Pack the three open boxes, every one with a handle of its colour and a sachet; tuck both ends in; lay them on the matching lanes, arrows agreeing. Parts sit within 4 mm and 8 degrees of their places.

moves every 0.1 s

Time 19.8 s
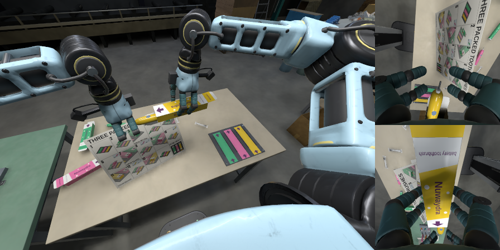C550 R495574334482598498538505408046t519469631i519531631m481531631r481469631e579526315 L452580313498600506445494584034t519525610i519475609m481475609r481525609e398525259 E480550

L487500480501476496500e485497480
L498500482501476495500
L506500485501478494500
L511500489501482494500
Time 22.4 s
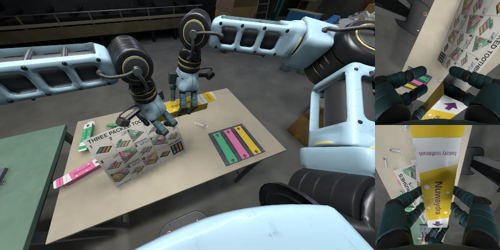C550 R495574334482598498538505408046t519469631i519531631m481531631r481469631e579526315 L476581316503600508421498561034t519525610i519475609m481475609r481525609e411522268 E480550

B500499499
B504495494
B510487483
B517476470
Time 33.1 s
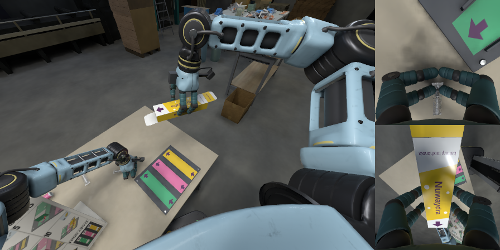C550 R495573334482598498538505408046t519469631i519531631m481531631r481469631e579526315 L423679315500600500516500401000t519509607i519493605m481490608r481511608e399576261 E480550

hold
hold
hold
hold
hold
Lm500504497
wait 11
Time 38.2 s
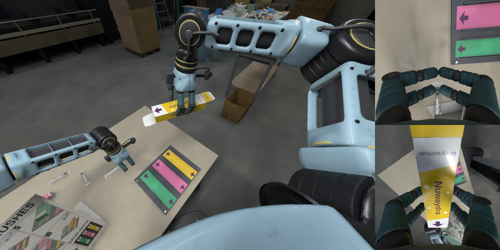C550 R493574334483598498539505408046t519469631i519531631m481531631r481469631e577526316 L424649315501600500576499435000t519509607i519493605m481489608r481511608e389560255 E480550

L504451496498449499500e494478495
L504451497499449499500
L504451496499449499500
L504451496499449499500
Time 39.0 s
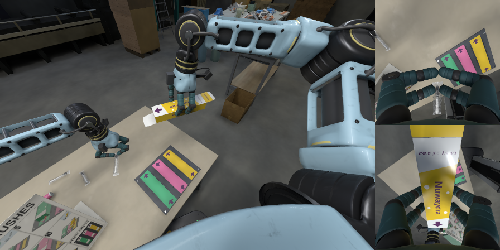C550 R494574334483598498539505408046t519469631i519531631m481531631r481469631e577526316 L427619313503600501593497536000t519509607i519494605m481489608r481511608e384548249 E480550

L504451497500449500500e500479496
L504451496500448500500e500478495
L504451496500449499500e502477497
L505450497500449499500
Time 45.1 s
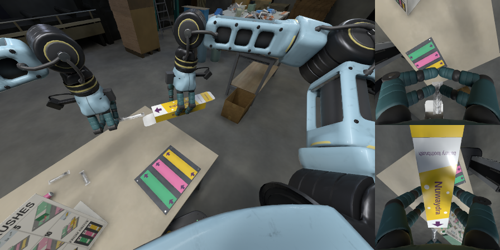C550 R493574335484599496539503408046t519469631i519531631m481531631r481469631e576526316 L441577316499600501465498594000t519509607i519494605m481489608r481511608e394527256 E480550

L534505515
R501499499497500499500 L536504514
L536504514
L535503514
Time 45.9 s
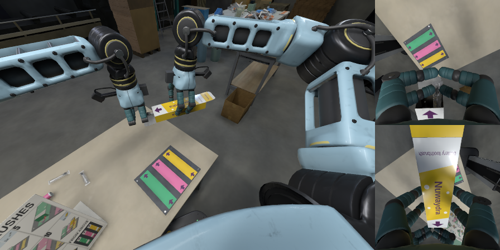C550 R493574334485599493539500408046t519469631i519531631m481531631r481469631e575526316 L460580325499600500466500594000t519509607i519494605m481489608r481511608e408527269 E480550

L509501502t500503501i500496502m500501498r500499498
Lt500510502i500489503m500494500r500507500
Lt500514502i500484504m500488501r500512501
Li500486503m500488502r500512502
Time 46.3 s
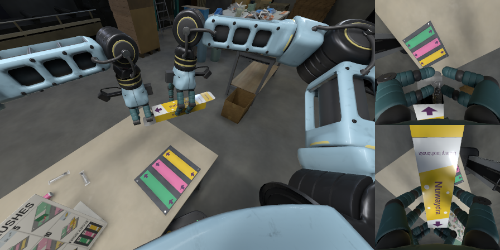C550 R493574334485599493539500408046t519469631i519531631m481531631r481469631e575526316 L463580326500600500466500594015t519517608i519486607m481485608r481516608e410527270 E480550

Lr500508501
Lm500496500
hold
L499498498t500504502i500496502m500496502r500504502
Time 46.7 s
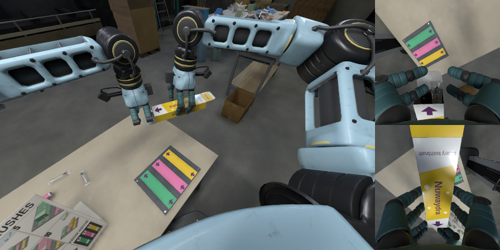C550 R493574335485599493539500408046t519469631i519531631m481531631r481469631e575526316 L463580326500600500466500594030t519523609i519477609m481476609r481524609e410527270 E480550

L494488496502498496500t500515513i500483515m500483515r500517515
L489477495504496490500t500523521i500475522m500476522r500524522
L484473496507495482500t500518518
L481475497510496475500m500487510r500513510
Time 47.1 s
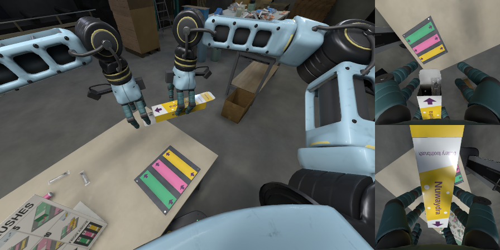C550 R493574334484599493539500408046t519469631i519531631m481531631r481469631e575526316 L460575325510599505463499593075t519545629i519454629m481454629r481546630e405527266 E480550

R498499498500500499500 L479482499512498469500t500505503
L479487501514499464500
L480491503515499462500
R500500499 L483495504516499461500
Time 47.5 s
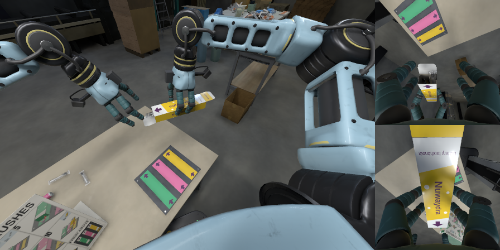C550 R493574335485599493539499408046t519469631i519531631m481531631r481469631e575526316 L455570327545588519461500592081t519549631i519451631m481451631r481549631e391535255 E480550

L489499506516500461500
L494502508517500460500e476545467
L497504511517500460500
L499506512517499460500
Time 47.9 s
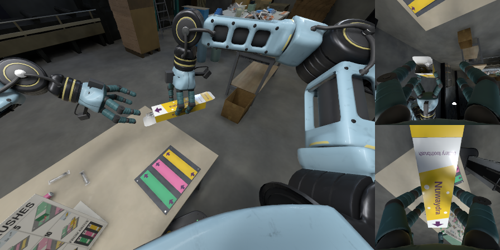C550 R493574335485599493539499408046t519469631i519531631m481531631r481469631e575526317 L454570330575558531462500593081t519549631i519452631m481451631r481549631e382548244 E480550

L500507513516499461500
L502508513515499462500
L506508513513499468500
L512507513510498475500
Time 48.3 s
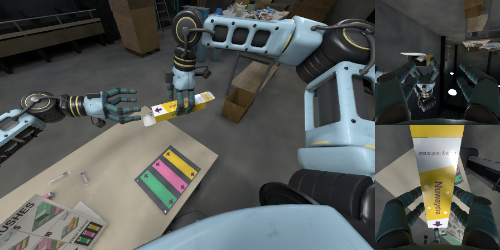C550 R493574335485599493539499408046t519469631i519531631m481531631r481469631e575526317 L455572334590522537462500592081t519549631i519452631m481451631r481549631e381563240 E480550

L519505512
L525504511504499492500
L529502511
L531501511501500498500
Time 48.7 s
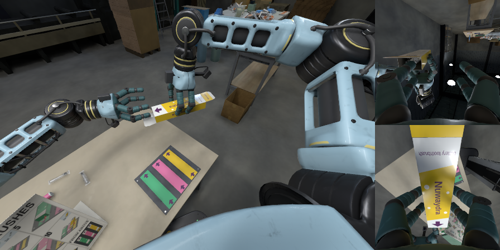C550 R493574335485599493539499408046t519469631i519531631m481531631r481469631e575526317 L462573338592511539461500592081t519549631i519452631m481451631r481549631e385570244 E480550

L532501511
L531500511
L527499509
L522499507
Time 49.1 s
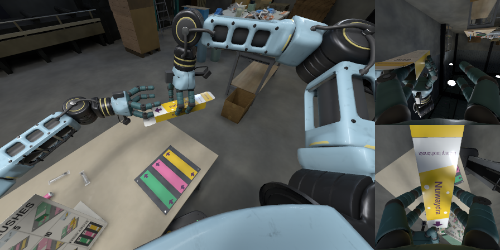C550 R493574335485599493539499408046t519469631i519531631m481531631r481469631e575526316 L471573341592511538461500592081t519549631i519452631m481451631r481549631e388571250 E480550

L515500504
L509500502
hold
hold
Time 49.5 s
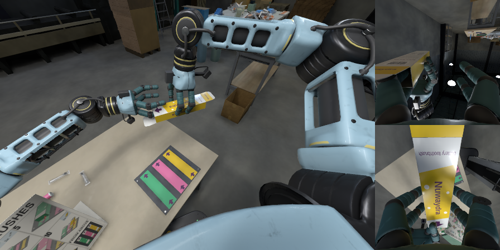C550 R493574335485599493539499408046t519469631i519531631m481531631r481469631e575526316 L474573342592511539461500592081t519549631i519452631m481451631r481549631e390571252 E480550

L501499499
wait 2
L489499494
L478498489
L468498485
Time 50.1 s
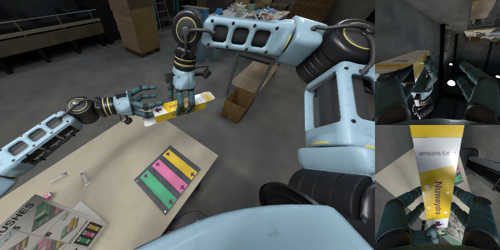C550 R493574335485599493539499408046t519469631i519531631m481531631r481469631e575526316 L470573341591511539461500592081t519549631i519452631m481451631r481549631e388571250 E480550

L464497482500499501500t500506500i500494500m500495500r500505500
R500498499499495499500 L456494475497496505500t500510500i500490500m500490500r500510500
R501497501499490498500 L451490467495492509500
R502496502498486497500 L456490462498492509500
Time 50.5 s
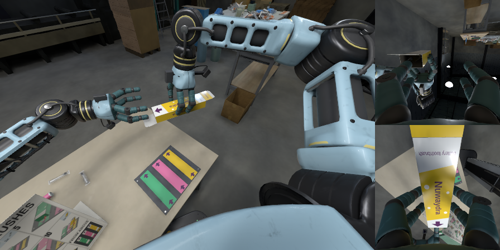C550 R494573335487599491544498410046t519469631i519531631m481531631r481469631e574526317 L457571334589517543456501590098t519558631i519443631m481443631r481557631e382568240 E480550

R502496502498484497500 L467494461503496507500
R502496502498484497500 L483499464510501503500
R501496502498484497500 L496503469515506500500
R502496503498483497500 L505506473519508498500
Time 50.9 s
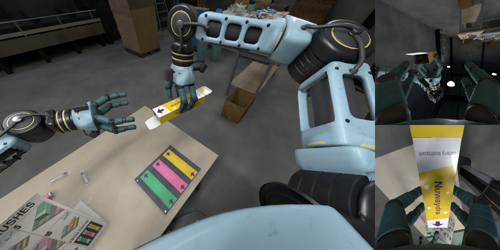C550 R494572336492599487558494419046t519469631i519531631m481531631r481469631e571526318 L451571324588516545456490589100t519558631i519442631m481442631r481558631e378565228 E480550

R502496503498483497500 L510507474521509497500
R502496503499483497500 L513507474522509498500
R502495503499483497500 L514506474522509499500e503514491
R502495502499483497500 L516506475522509500500e503512494
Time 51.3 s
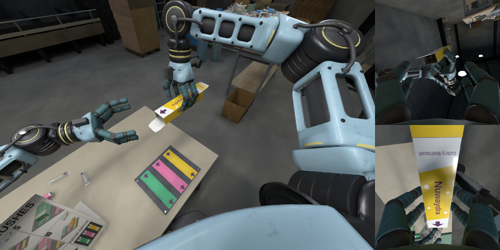C550 R494571337498599484572491431046t519469631i519531631m481531631r481469631e568526319 L455573316592505539464471589100t519558631i519442631m481441631r481558631e378570222 E480550

R502495502498483497500 L518506476522509501500
R502496502498483496500 L520505477523509502500
R501496503498483496500 L521505478523509503500
R502496503498484496500 L522504479522508504500
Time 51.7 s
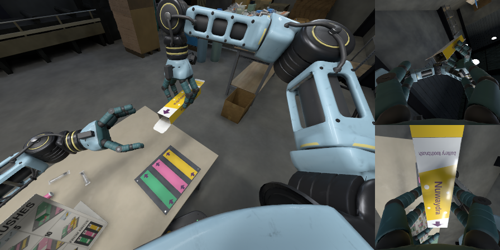C550 R495570338505598482583486445046t519469631i519531631m481531631r481469631e564526319 L460574309595498531473450582100t519558631i519442631m481441631r481558631e379574221 E480550

R502496502498484497500 L523504480522508505500
R502496502498483497500 L525503480522508506500
R502496502498483497500 L527503481522508507500
R502496502498483497500e486493498 L528502483521507508500
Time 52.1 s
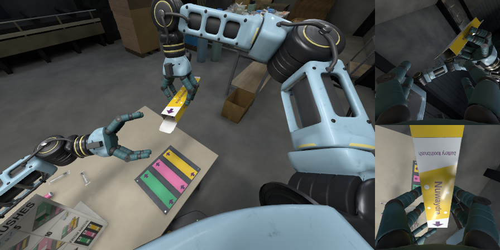C550 R495569339511598481590482461046t519469631i519531631m481531631r481469631e560526320 L468576303597498522483430570100t519558631i519442631m481441631r481558631e381577222 E480550

R501496502499483497500e486490496 L529502484521507509500
R502496502499483497500e486489496 L529501486520507510500
R502496502499483497500e486489496 L530501486520507510500
R502496502498483497500e486489495 L531500488520507511500
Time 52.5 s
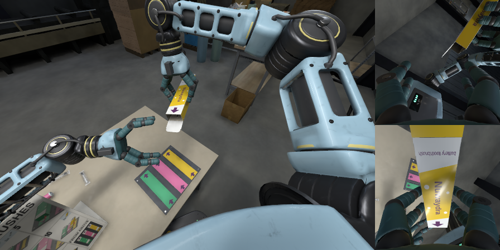C550 R496568340517597482595479478046t519469631i519531631m481531631r481469631e556523319 L477576299599504515495416554100t519558631i519442631m481441631r481558631e382578225 E480550

R502495502498483497500e485487494 L532500489520507512500
R502496502498484497500e486487493 L532499491519507514500
R502496501499485497500 L530499493519508514500
R502497501499488497500 L527500494518509515500
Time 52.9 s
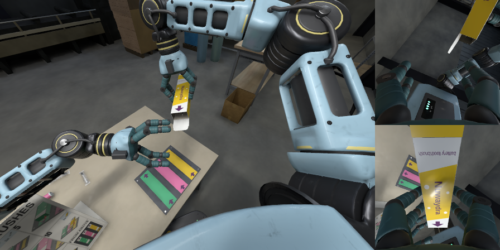C550 R496567341524596484597475495046t519469631i519531631m481531631r481469631e552519317 L486576297598515510511407536100t519559631i519442631m481441631r481559631e383578232 E480550

R501497500499490498500e490494497 L523500496517511515500
R501497500500492498500 L518500497514509513500
R501498500500494499500e494493496 L513500498510507510500
L508500498506504506500
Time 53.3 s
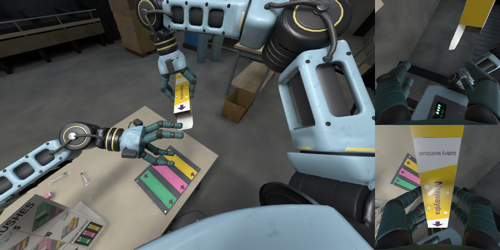C550 R496566342527595485596473503046t519469631i519531631m481531631r481469631e550518316 L491577296596527503526406521100t519559631i519442631m481441631r481559631e385576240 E480550

hold
hold
hold
hold
L506509500503500501500
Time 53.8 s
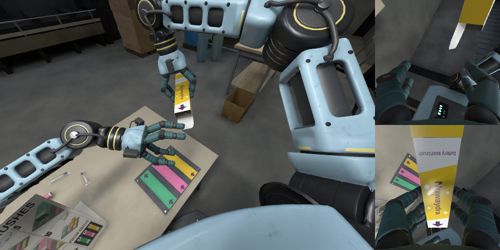C550 R496566342527595485596473504046t519469631i519531631m481531631r481469631e550517315 L492577296596528503528406519100t519559631i519442631m481441631r481559631e385575242 E480550

L510517500505499501500
L514525502506498501500
L514526503506497500500
L511523503
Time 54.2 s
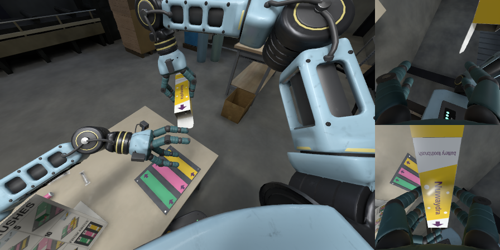C550 R496566342527595485596473504046t519469631i519531631m481531631r481469631e550517315 L495583297596529505528405514100t519559631i519442631m481441631r481559631e387578242 E480550

L507517504
L504511506
L502505508
L501502509
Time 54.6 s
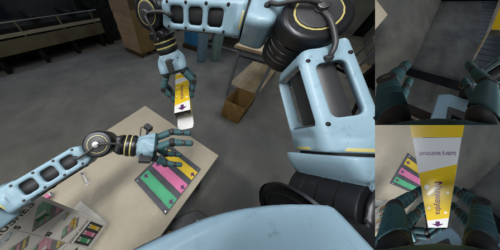C550 R496566342527595485596473504046t519469631i519531631m481531631r481469631e550517315 L497588299596529507528405513100t519559631i519442631m481441631r481559631e388580243 E480550

L500499509
L500498508
L500497507
L499496506
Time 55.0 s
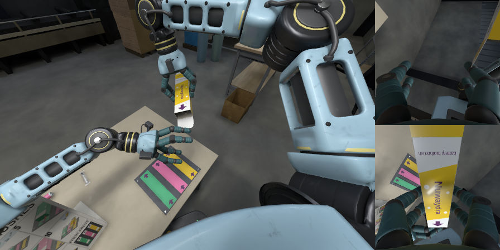C550 R496566342527595485596473504046t519469631i519531631m481531631r481469631e550517315 L497588301596529507528405512100t518558631i519442631m481441631r481559631e389581245 E480550

L499495506t501501500
L499495506
R501500496499500500500 L499495505498499500500t502502500
R501499497 L500493500492497500500
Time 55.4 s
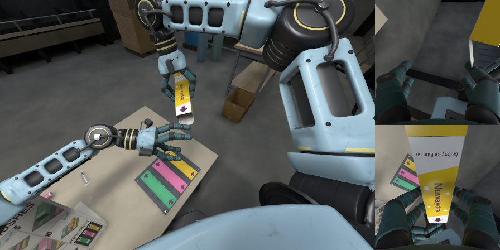C550 R496566342527595486596473504046t519469631i519531631m481531631r481469631e550517315 L496586303596529507528405512101t518559631i519442631m481441631r481559631e390580246 E480550

L501490495484495499500
L501488491478494499500
L502486489475493499500t501499501
L502485489474492498500e493483501
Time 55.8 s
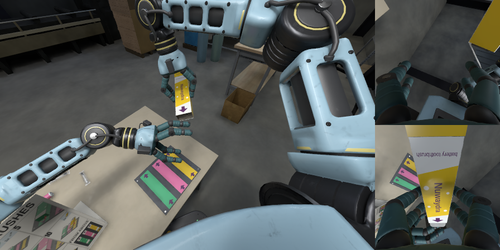C550 R496566342527595485596473504046t519469631i519531631m481531631r481469631e550517315 L496583302595529507526408531101t519560631i519442631m481441631r481559631e388577246 E480550

L502483490474492498500
L502483491474492498500t499499500
L503482492474492498500
L503483494474493498500
